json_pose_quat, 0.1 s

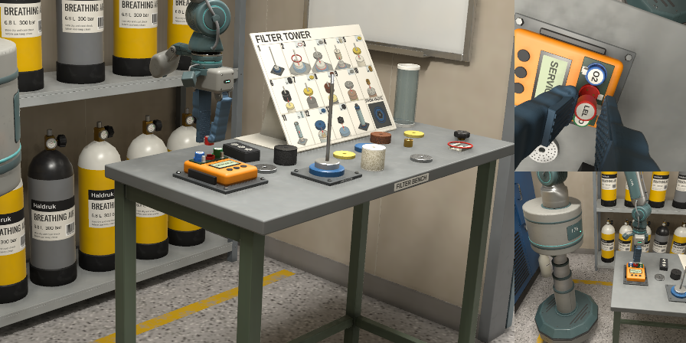R 550 6 83, 0 -1 -100, -42 91 0, 23. Base. Camera -14 -1642 511, 37 89 -28, 93 -37 4
{"arm": {"position": [0.550, 0.006, 0.083], "rotation": [0.002, 0.217, -0.976, 0.002], "gripper": 0.023}, "base": [0.000, 0.000, 0.000]}

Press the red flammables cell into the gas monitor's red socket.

{"arm": {"position": [0.548, 0.008, 0.077], "rotation": [0.001, 0.217, -0.976, 0.000], "gripper": 0.014}}
